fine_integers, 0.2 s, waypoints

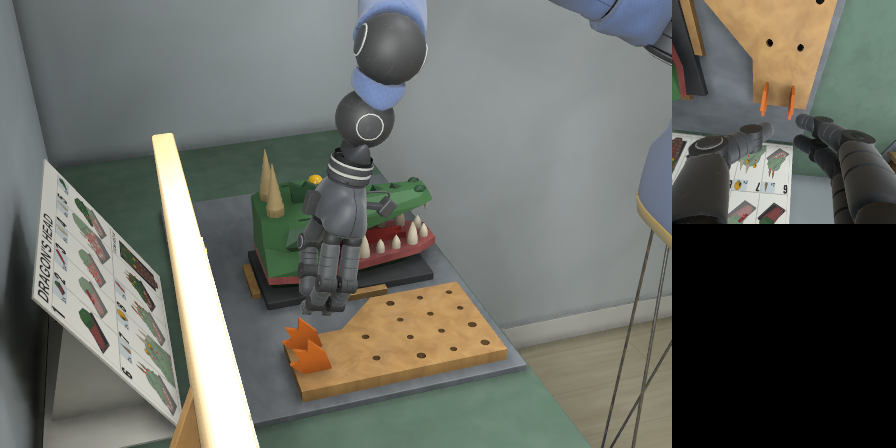R 792 131 160, 30 6 -95, -21 98 0, 27, tips 0 -26 176, 15 24 178, -15 24 178. Base. Camera 869 1090 809, -10 -87 -49, -99 13 -3
79195,13107,16017,-3040,28122,434,2719,0,-2560,17637,1517,2427,17826,-1517,2392,17802,0,0,0

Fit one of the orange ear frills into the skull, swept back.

79488,14351,11090,-2023,27908,373,2687,0,-2496,17661,1517,2435,17820,-1517,2314,17789,-3,7,2
